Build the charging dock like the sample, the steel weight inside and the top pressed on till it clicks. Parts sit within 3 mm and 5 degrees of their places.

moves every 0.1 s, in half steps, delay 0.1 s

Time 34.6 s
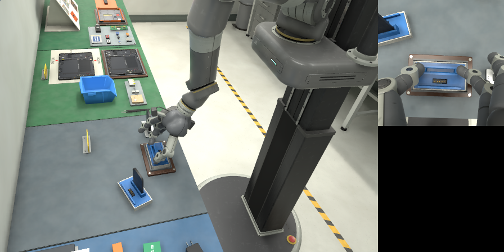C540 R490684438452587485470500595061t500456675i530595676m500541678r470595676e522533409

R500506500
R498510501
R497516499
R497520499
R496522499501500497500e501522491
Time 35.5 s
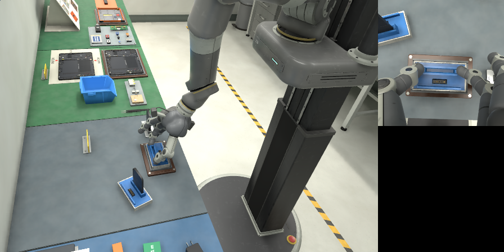C540 R490684438452586484470501595062t500455675i530595676m500540677r470595676e521534409

R499512498
R502504499
R503498501
R503494501
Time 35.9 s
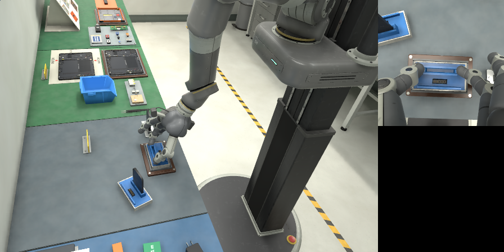C540 R490684438453587485470500595061t500456675i530595676m500540677r470595676e522534409

R501492502
R500492500
R500496500
hold
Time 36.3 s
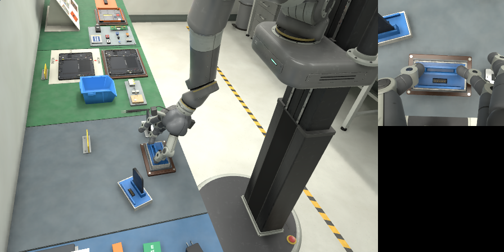C540 R490683438453587485470500595061t500456675i530595676m500540678r470595676e522532409

hold
hold
hold
hold
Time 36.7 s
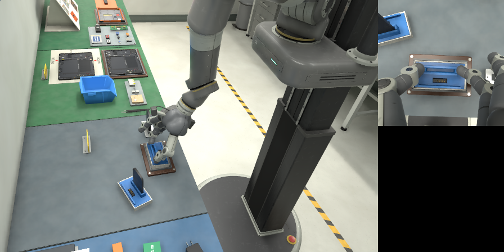C540 R490683438453587485470500595061t500456675i530595676m500540678r470595676e522532409

hold
hold
R500504500
R500508500t500508499m500488498
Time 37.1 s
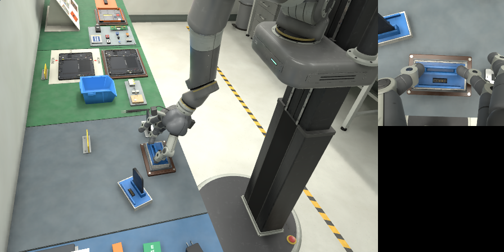C540 R490683438453587485470500595061t500456675i530595676m500540678r470595676e522532409

R500506500t500503500m500496500
Rt500499500m500501500
Rt500498500m500502500
Rt500497500m500503500
Rt500496500m500503500
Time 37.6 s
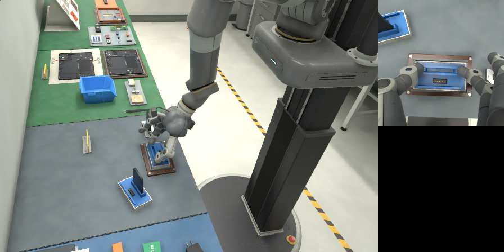C540 R490684438453587485470500595065t500454675i530595676m500543678r470595676e522533409

Rm500503500
Rt500499500m500503500
Rm500503500
Rm500501500
Rm500501500
R500490500t500486501i500530481m500499500r500530481
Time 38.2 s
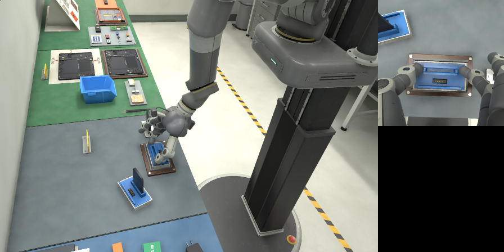C540 R490684438453587485470500595070t500452675i530595676m500546678r470595676e522533409

R498476501t500490501i500527483m500493500r500527483e511480500
R499458503t500497500i500514491m500487498r500513492
R501442508t500504500i500495503m500485498r500494504
R495424523499500503500t500495500i500506495m500505501r500506495e514424529
